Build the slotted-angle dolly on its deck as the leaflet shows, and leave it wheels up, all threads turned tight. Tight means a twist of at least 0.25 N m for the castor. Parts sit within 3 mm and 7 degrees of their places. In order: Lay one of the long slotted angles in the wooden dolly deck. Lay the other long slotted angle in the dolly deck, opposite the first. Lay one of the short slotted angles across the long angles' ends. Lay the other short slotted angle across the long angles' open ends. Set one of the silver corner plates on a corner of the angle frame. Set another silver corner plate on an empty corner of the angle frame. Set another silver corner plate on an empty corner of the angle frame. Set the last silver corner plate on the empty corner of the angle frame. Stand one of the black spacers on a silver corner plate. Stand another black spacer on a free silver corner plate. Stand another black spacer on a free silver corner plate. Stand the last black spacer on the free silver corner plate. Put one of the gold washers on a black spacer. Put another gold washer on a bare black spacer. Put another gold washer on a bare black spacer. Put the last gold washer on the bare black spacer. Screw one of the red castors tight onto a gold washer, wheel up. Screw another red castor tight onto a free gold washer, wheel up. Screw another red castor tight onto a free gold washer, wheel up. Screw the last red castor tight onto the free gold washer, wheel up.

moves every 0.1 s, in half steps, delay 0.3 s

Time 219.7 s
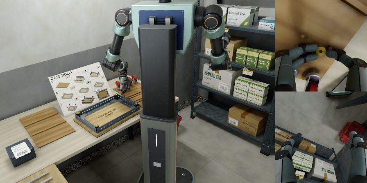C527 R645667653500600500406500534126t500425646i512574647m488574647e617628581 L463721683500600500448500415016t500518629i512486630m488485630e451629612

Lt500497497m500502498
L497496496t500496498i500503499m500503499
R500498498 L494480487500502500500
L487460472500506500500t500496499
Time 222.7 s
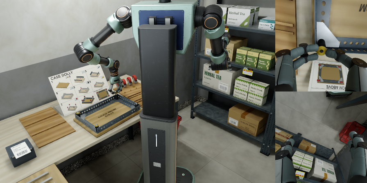C527 R645667653500600500406500534126t500425646i512574647m488574647e617628582 L449703646500600500427500431014t500518630i512487631m488487631e414602588

L502510498
L502508498
L502508498
L500510498
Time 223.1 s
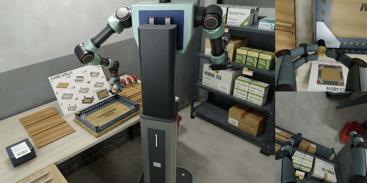C527 R645667653500600500406500534126t500425646i512574647m488574647e617628582 L449704646500600500427500431014t500518630i512487631m488487631e415603587

L500508498
hold
hold
hold
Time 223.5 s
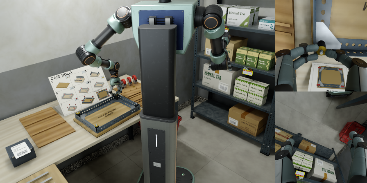C527 R645667653500600500406500534126t500425646i512574647m488574647e617628582 L449706646500600500427500431014t500518630i512487631m488487631e417605586

Lt500498499i500501499m500502499
Lt500501500i500501500m500501500
Lt500502500i500498500m500498500
Lt500503500i500497500m500497500
Lt500504500i500495500m500495500
Lt500507500i500490500m500490500
Lt500505500
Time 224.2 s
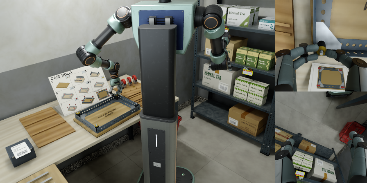C527 R645667653500600500406500534126t500425646i512574647m488574647e617628582 L449707646500600500427500431015t500518630i512487631m488487631e418606586

hold
hold
hold
hold
